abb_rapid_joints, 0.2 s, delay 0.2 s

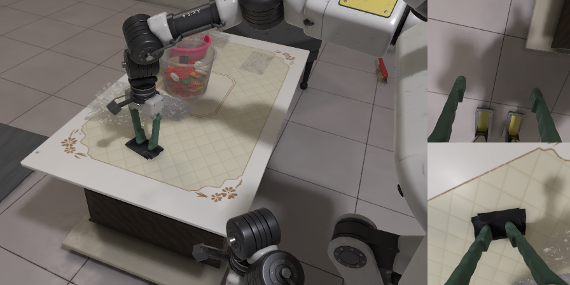R joints 139 8 -126 48 -63 24 58, 818 -230 424, 0 0 -100, 98 -22 0, 28. L joints 43 3 -42 119 0 -113 42, 429 66 330, 0 0 -100, 0 -100 0, 124. Torso joints 10. Camera 380 464 1097, 25 -73 -64, -93 -37 7
T_ROB_R: MoveAbsJ [139.3,8.3,-126.3,48.0,-62.9,24.5,57.7], vmax, fine, tool0;
T_ROB_R: g_MoveTo 27.6;
T_ROB_L: MoveAbsJ [43.5,3.4,-41.6,118.5,-0.4,-113.3,42.0], vmax, fine, tool0;
T_ROB_L: g_MoveTo 124.0;
Set_torso [10.0];

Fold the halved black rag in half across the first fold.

T_ROB_R: MoveAbsJ [137.9,7.8,-126.6,46.4,-62.1,24.3,57.5], vmax, fine, tool0;
T_ROB_L: MoveAbsJ [43.5,3.3,-41.6,118.5,-0.4,-113.2,42.0], vmax, fine, tool0;
